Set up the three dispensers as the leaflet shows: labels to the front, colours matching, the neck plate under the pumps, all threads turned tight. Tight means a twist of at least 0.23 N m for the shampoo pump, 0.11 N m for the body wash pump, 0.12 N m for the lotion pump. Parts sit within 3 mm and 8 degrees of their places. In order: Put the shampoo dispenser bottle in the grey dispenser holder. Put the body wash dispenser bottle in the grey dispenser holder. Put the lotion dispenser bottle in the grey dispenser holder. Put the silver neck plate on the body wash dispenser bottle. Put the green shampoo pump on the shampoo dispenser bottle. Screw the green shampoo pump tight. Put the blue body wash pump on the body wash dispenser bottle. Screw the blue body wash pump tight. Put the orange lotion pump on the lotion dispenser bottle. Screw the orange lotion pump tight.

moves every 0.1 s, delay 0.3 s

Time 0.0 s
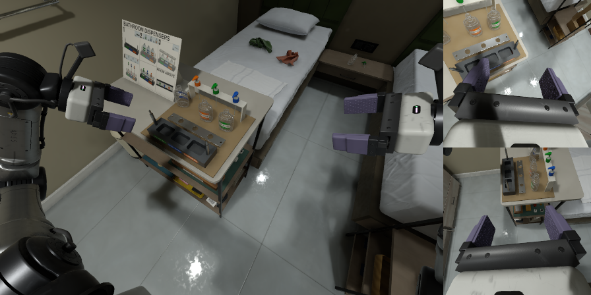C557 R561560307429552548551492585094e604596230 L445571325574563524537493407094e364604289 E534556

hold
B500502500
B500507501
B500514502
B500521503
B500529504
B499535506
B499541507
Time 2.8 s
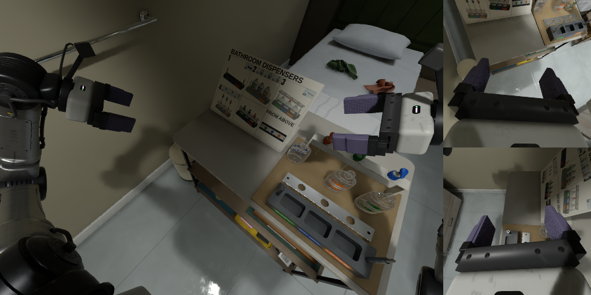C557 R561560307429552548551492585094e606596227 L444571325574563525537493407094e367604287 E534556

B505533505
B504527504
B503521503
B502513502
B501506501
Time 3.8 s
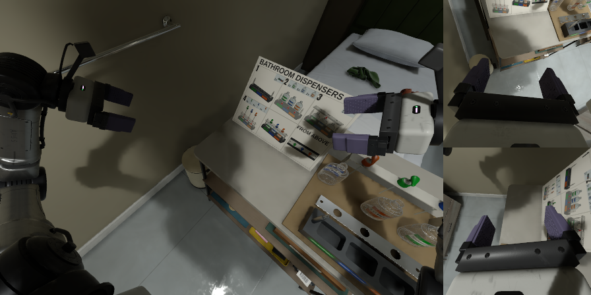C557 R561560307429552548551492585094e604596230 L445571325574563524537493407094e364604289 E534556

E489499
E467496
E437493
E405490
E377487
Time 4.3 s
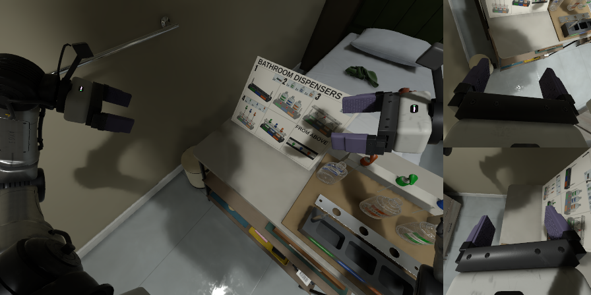C557 R559560308428552546550492586094e604596232 L443571324573563526539493408094e363604286 E533556

E356484
E344483
E341482
E348483
E364485
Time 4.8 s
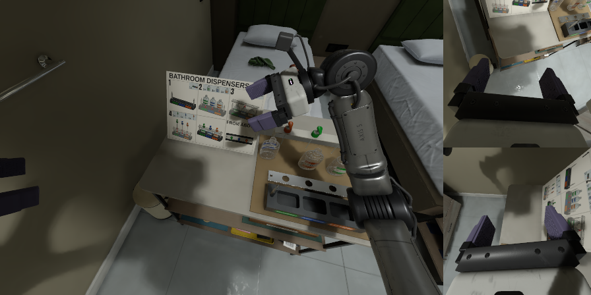C553 R509561326415552500495492600094e588597286 L402572277547563561582493443094e356605202 E500553

E388488
E419491
hold
hold
hold
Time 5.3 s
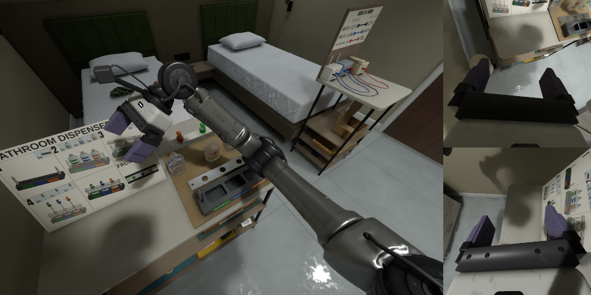C548 R443563306437552442429492570094e528598330 L397574197494563577599493514094e413607111 E457548

hold
hold
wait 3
Re510490509
Re519479517
Re524472520
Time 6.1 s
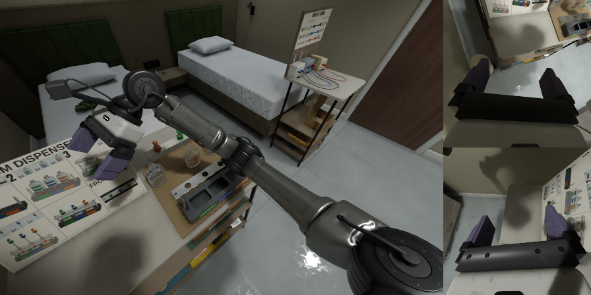C548 R435563299444552436422492562094e516599332 L402574186485563576597493525094e427607101 E451547

Re521471517
Re519472514
Re518471512
Re516470510
Re515471508
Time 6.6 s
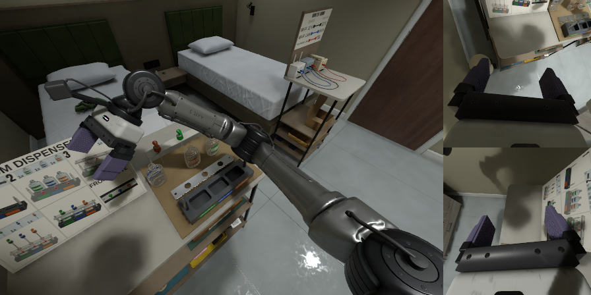C548 R435563299444552436422492562094e525588339 L402574186485563576597493525094e427607101 E451547

Re515470507
Re513471504
hold
hold
hold
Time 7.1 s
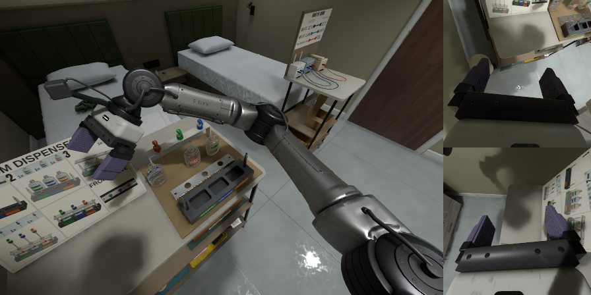C548 R435563299444552436422492562094e533572344 L402573186485563576597493525094e427607101 E451547

hold
R504503506500504499460
R510507514499509497460
R519513524499517495460
R525518532499522493500
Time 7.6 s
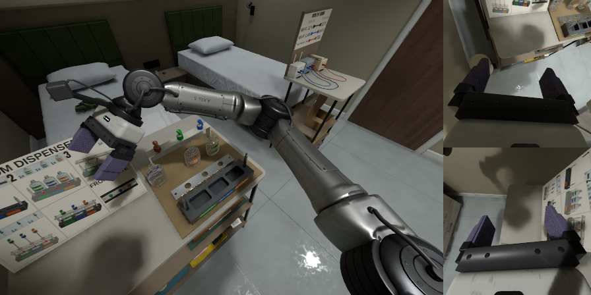C548 R435563299444552436422492562094e535569345 L402574186485563576597493525094e428607101 E451547

R529520537499526493500
R530522539499527492466e551493504
R531522540498527492500e548492501
R532522540498527492500
R532522540499528491500
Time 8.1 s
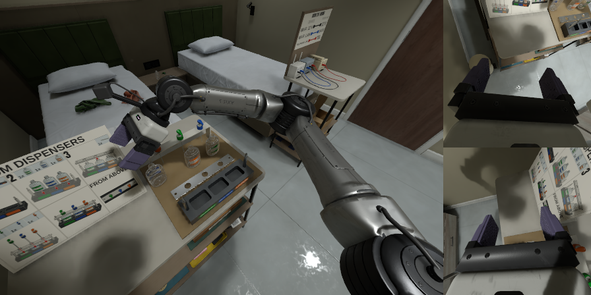C548 R445571312431557455445499584075e553568348 L402574186485563576597493525094e428608101 E451547

R532523540499528491500
R532522540498528492500
R533522540498528492500
R534522540498528491500
R534523540499527491500
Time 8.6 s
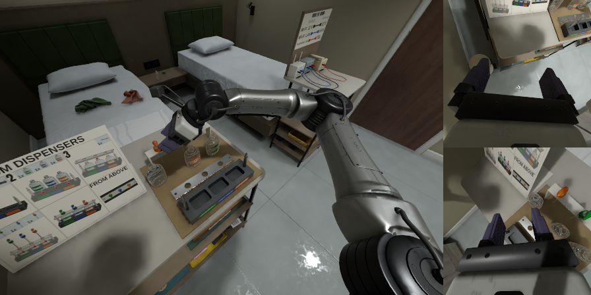C548 R462582333426567491494507600050e576566347 L402574186485563576597493525094e428607101 E451547

R534522539499527492500
R534523539499526492500e516500495
R532525539498526492500
R529526540499526492500
R523531537499524493500
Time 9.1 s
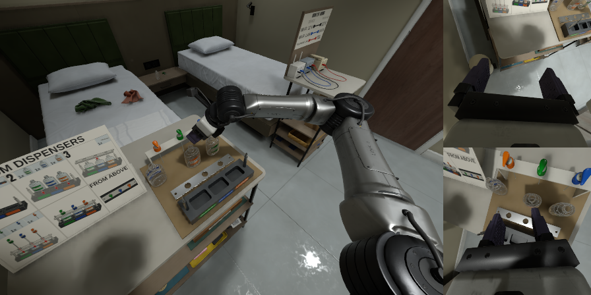C548 R480594355441577523544507590050e589568345 L402574186485563576597493525094e428607101 E451547

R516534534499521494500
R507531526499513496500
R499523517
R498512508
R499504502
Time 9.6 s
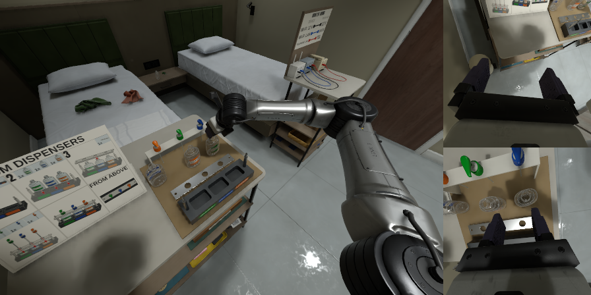C548 R494609375466584542579502561050e590570344 L402574186485563576597493525094e427607101 E451547

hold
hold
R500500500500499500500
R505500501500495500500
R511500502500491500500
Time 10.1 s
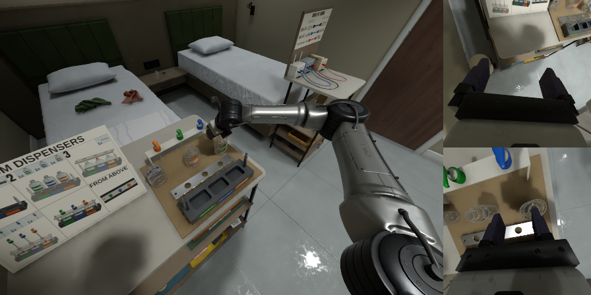C548 R494616379469585543581500558050e588572345 L402574186485563576597493525094e427607101 E451547

R514500503500490500500
R512500503500491500500
R506500502500494500500
R502500500500498500500
R500500500
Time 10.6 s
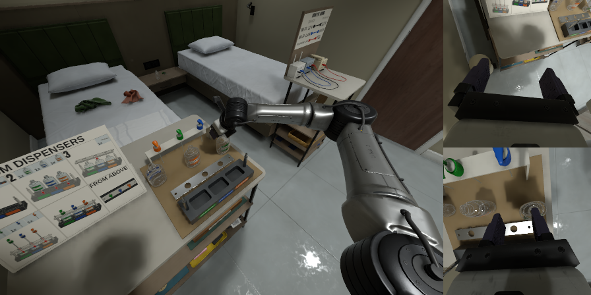C548 R497616380465585539575500566050e593572343 L402574186485563576597493525094e427607101 E451547

hold
hold
hold
R508500501500502500500
R516500502500504499500
R519500502500505499500
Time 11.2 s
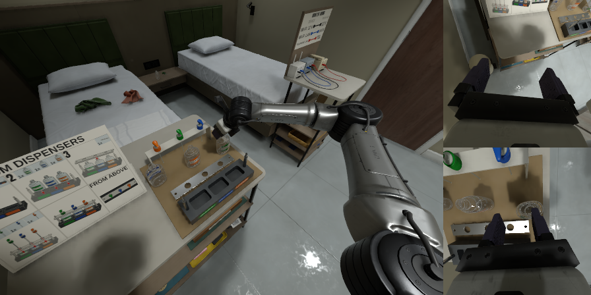C548 R499616381463585538571500570050e595572342 L402574186485563576597493525094e427607101 E451547

R516500502500505500500
R510500501
hold
hold
hold
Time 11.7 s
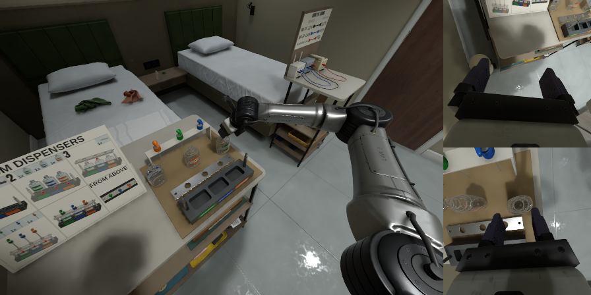C548 R506616382466585540576500565050e600572340 L402574186485563576597493525094e427607101 E451547

R497508504
R494516507
R493519508
R493517508
R494516508
R495513507e490501504
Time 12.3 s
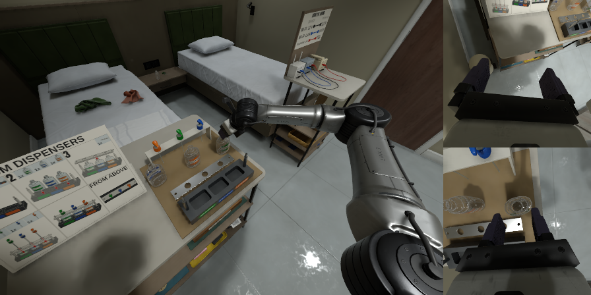C548 R506619383466585540576500565050e599573341 L402574186485563576597493525094e427607101 E451547

R496508504e495499502
Re498498501
hold
R501499500500500500460
R500500500500500500460
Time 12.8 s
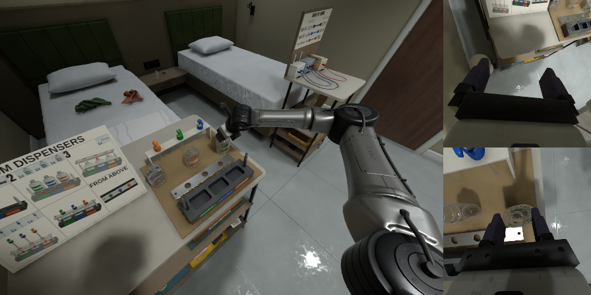C548 R502626386466585540576500565050e595574342 L402574186485563576597493525094e428607101 E451547

R500500500500500500460
R500500500500500500460
R500500500500500500463
hold
R500500500
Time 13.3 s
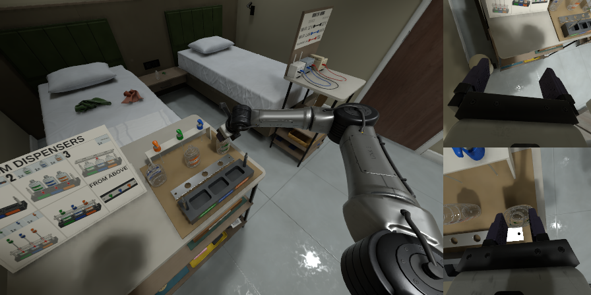C548 R502626386466585540576500565037e595574342 L402574186485563576597493525094e427607101 E451547

hold
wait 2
R500486499
R499472495
R494467482
R489471466499501500500
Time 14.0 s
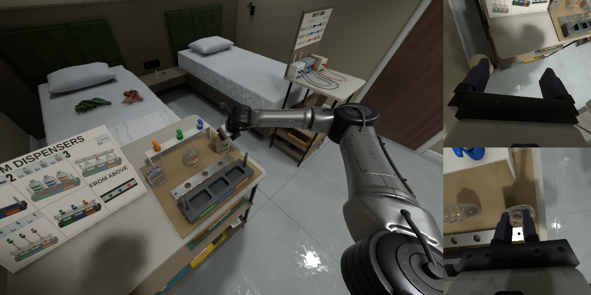C548 R503626386466585540576500565022e595574342 L402574186485563576597493525094e427607101 E451547

R485482453499502500500
R483494448
R483501446500501500500
R483501445500501500500e480498507
R483501445500502500500e475497508
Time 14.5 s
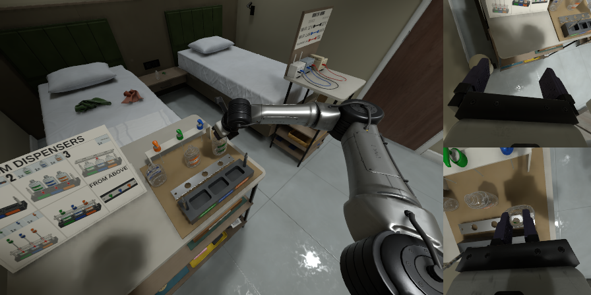C548 R498613371466585540577501563022e595571342 L402574186485563576597493525094e427607101 E451547

R482501445
R482502445500501500500
R483501446499502500500
R484501448
R485501453500501499500e453498504
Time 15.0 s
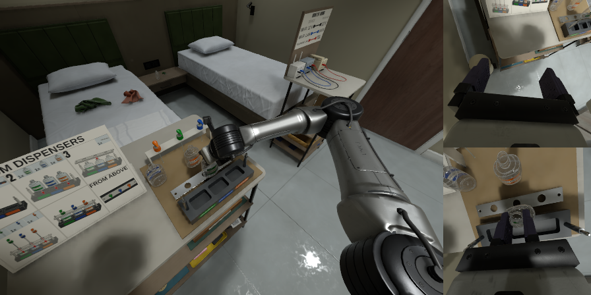C548 R489613342467585542579500561022e584571346 L402574186485563576597493525094e427607101 E451547

R489501465
R493500479500501500500
R498500491
hold
R500500500
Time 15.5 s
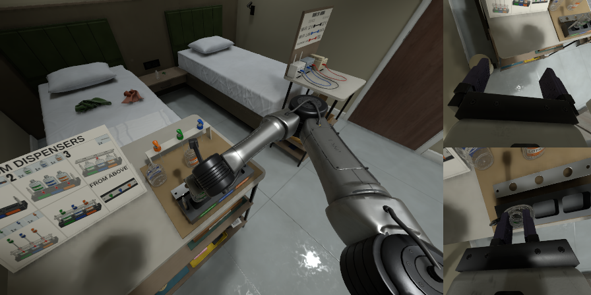C548 R481613318469585543580500559022e562571349 L402574186485563576597493525094e428607101 E451547

hold
R499501500
R500507500
R500513500
R500516500
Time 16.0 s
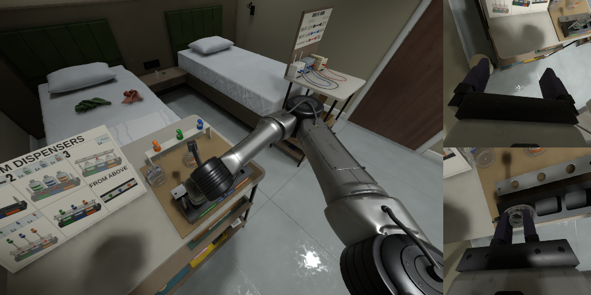C548 R481613317469585542581500559022e559571348 L402574186485563576597493525094e427607101 E451547

R500516500
R500515500
R500514500
R500508500
hold
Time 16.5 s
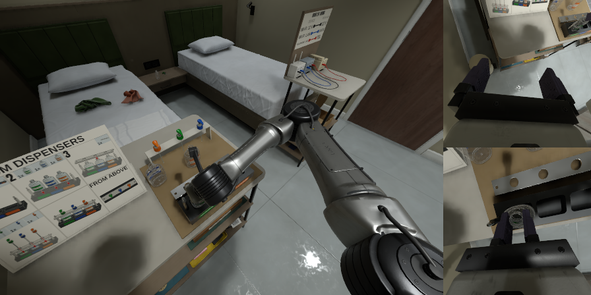C548 R481620317469585542581500559022e559575348 L402574186485563576597493525094e427607101 E451547

R500500500
hold
R500500500500500500523
hold
hold
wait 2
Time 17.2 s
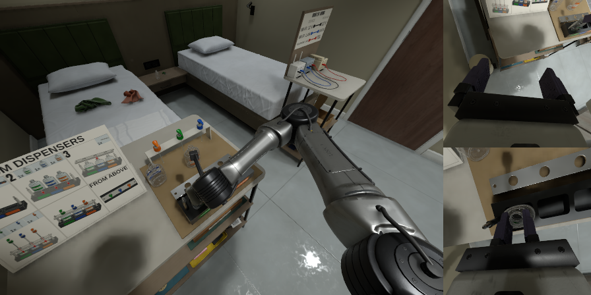C548 R481623317469585543581500559022e559577348 L402574186485563576597493525094e427607101 E451547

hold
R500498500
R499487500
R497475502500501500505e498483501
R486470507499510500500
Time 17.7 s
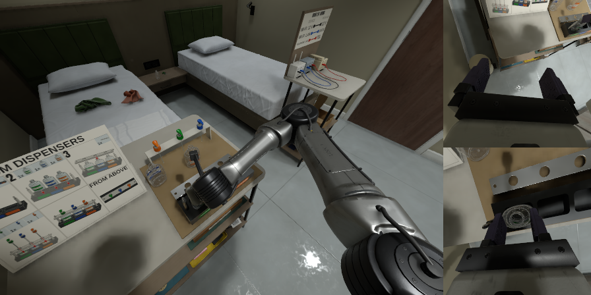C548 R481623317469585542581500559045e559577348 L402574186485563576597493525094e427607101 E451547

R474473513497520500500
R461484517496528500500
R455497520496533500500
R452505520496535499500e444501487
R452506520496535500500e446492483 Le500500501
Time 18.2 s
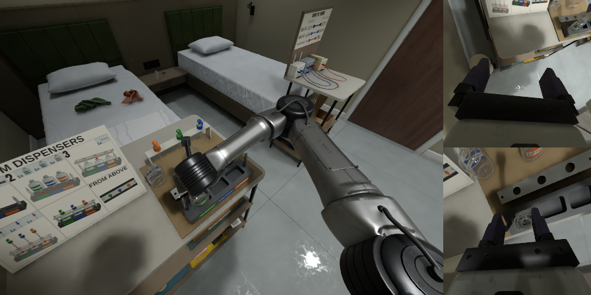C548 R473611321477586545591502542050e552571348 L402574186485563576597493525094e427607101 E451547

R452505520497535500500e448484480
R452505521497535500500e448489476
R453504520497534500500e448499472
R456504517497531501500e452504470
R468504512498524501500
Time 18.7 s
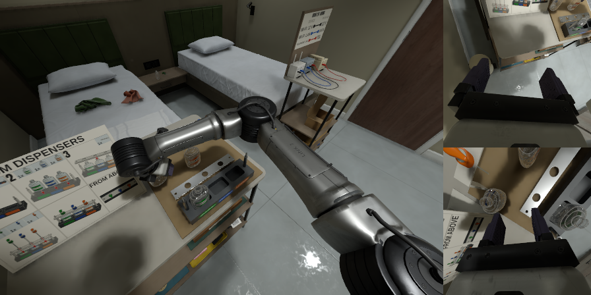C548 R448613331508590543598502479050e524568341 L402574186485563576597493525094e427607101 E451547

R480503508499515500500
R491502505499507500500
hold
hold
hold
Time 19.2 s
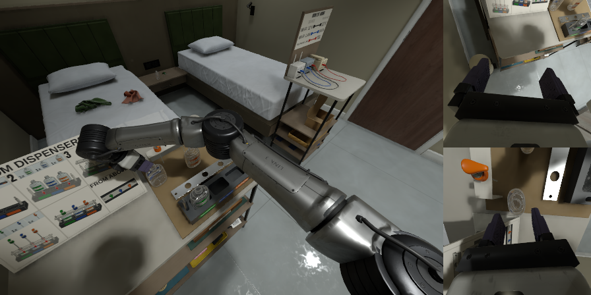C548 R431615338525592532580499440050e502569327 L402574186485563576597493525094e428608101 E451547

hold
R502509503
R504517506
R506521507
R505519506
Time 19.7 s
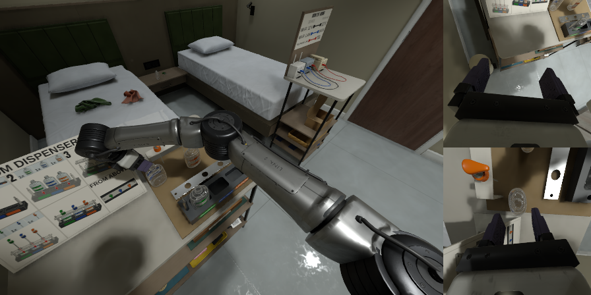C548 R431615338524592531580500439050e501569326 L402574186485563576597493525094e428608101 E451547

R504517506
R503514505
R503509503
hold
hold
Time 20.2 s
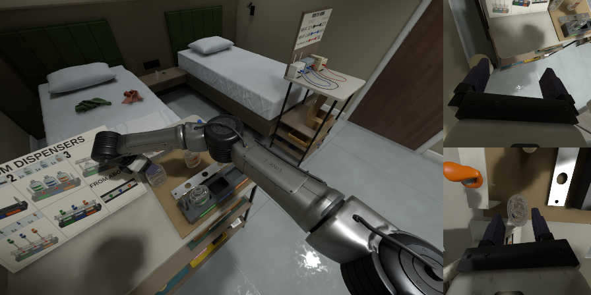C548 R433625342524592531580500440050e503574328 L402574186485563576597493525094e428608101 E451547

R499500500501500500460
R500500500501500500460
R500500500500500500460
R500499501500500500460
R500499500500500500464
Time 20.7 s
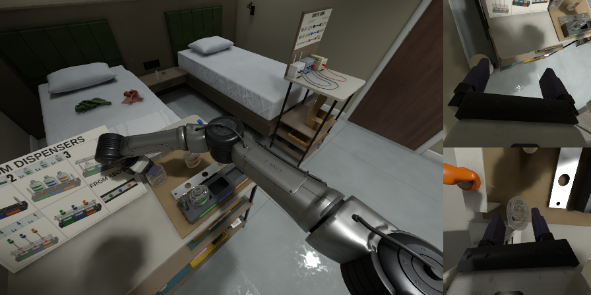C548 R433627342524592532580500440050e504575328 L402574186485563576597493525094e428608101 E451547

R500500500
hold
hold
hold
hold
hold
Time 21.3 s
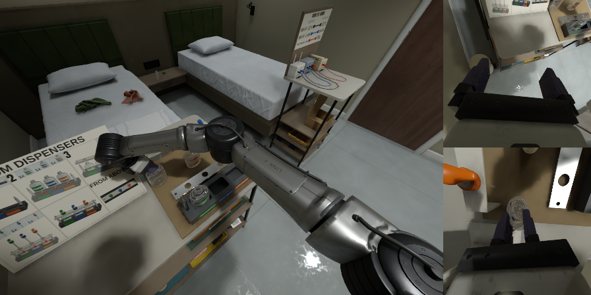C548 R434627342524592532580500440022e504575328 L402574186485563576597493525094e428608101 E451547

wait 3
R501487501
R503474501500499500500
R509469502500490500500
R515474502500480500500
R519482503500470500500
R519490503499462500500
R521496503499459500500
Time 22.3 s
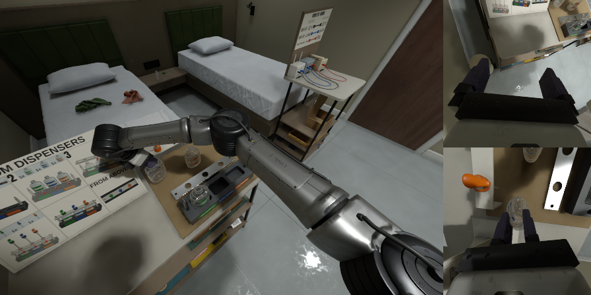C548 R436617343521591535585500448022e507571330 L402574186485563576597493525094e428608101 E451547

R522498503500459500500
R524500503500459500500
R524500502500458500500
R524500501500458500500e548498512
R524500501500459500500
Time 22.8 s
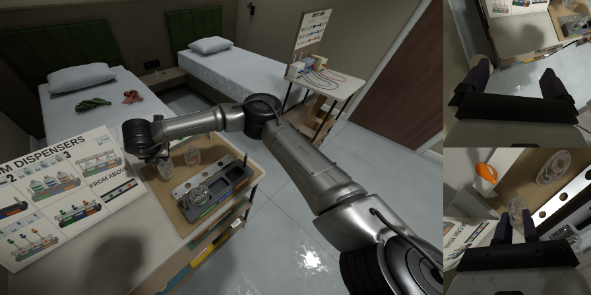C548 R447613344494592540599500515022e527566342 L402574186485563576597493525094e428608101 E451547

R525500501499459500500
R525500500499458500500
R526501500500458500500
R526500500500458500500
R526500500500458500500e534501498
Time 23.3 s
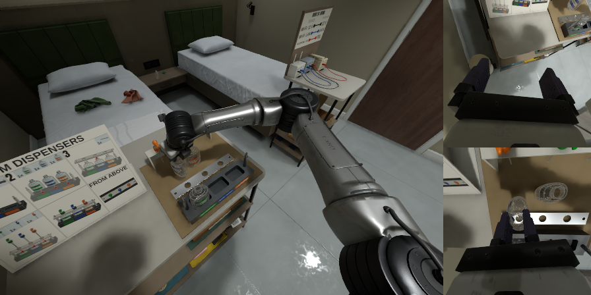C548 R460612345468592524560500580022e553566348 L402573186485563576597493525094e427607101 E451547

R526500499500458500500
R527500498500458500500
R527501497500458500500
R526500494500458500500
R527501491500461500500
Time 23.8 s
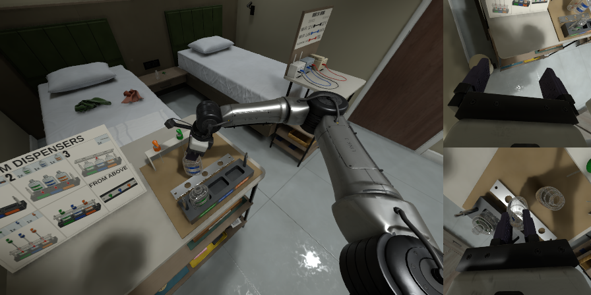C548 R474612344460591495487500599022e573568348 L402573186485563576597493525094e427607101 E451547

R532501483500474500500
R537502474500488499500
R532503473e530498492
R522502479e521498494
R510500489e511499496
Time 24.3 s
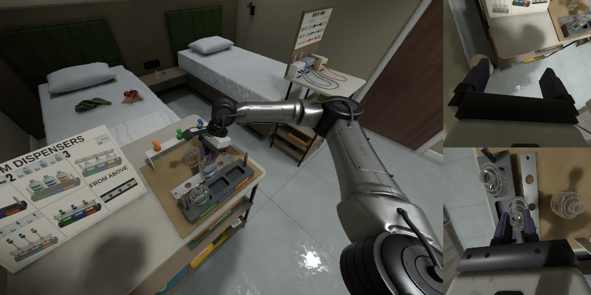C548 R490612338470591473433500574022e584571346 L402573186485563576597493525094e427607101 E451547

R503500496e504500499
hold
hold
R499507500
R499514500
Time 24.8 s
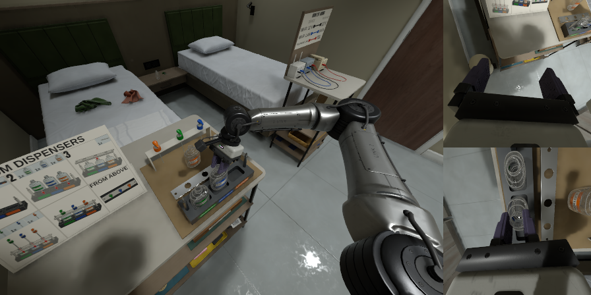C548 R498613331471592472432500573022e593571343 L402574186485563576597493525094e427607101 E451547

R499517500499500501500
R500516500
R500515500
R500513500501501500500
R500508500
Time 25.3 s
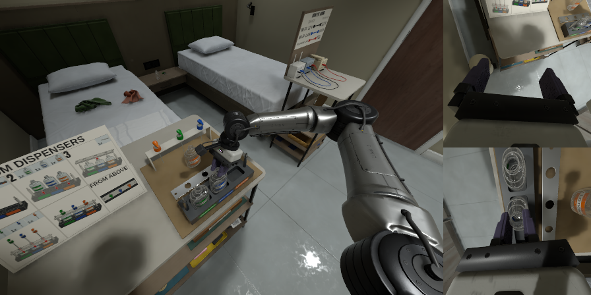C548 R498619331471591471431501573022e593572343 L402574186485563576597493525094e428607101 E451547

R500503500500500500500
hold
hold
R500500500500500500523
hold
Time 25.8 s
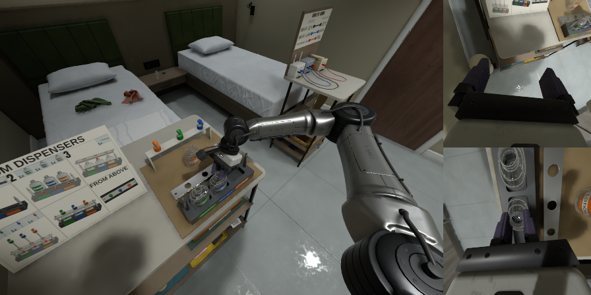C548 R498623331470591472432500573022e593574343 L402574186485563576597493525094e427607101 E451547

hold
hold
hold
hold
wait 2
R500498500
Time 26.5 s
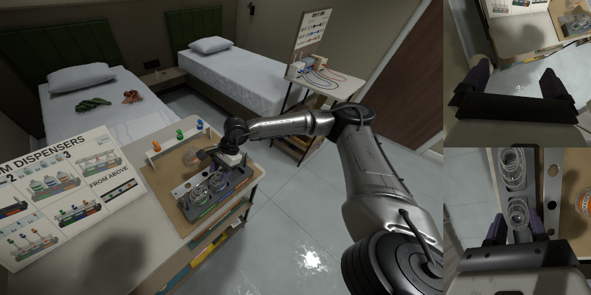C548 R498623331470591472432500573045e593574343 L402574186485563576597493525094e427607101 E451547

R500488500
R498476502500502500505
R493472508500509501500
R487475513500518502500
R483485517501529502500
R480495520501537503500e495495502
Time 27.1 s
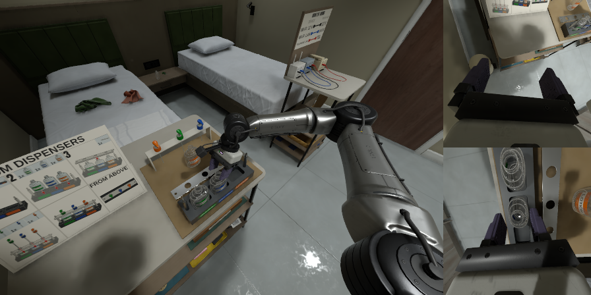C548 R497618331470591472433500574045e593573343 L402574186485563576597493525094e427607101 E451547

R479501523500540504500e492497502
R478504525500540504500e488499504
R478506525501540504500e483500505
R479505524501540504500
R479505525501540504500
